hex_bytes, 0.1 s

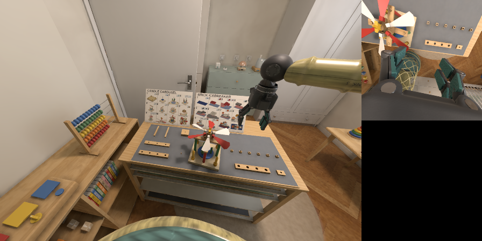R 316 340 423, -1 100 -2, 95 1 -31, 80. Base. Camera 701, 0 61 79, 100 0 0

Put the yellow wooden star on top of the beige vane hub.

done
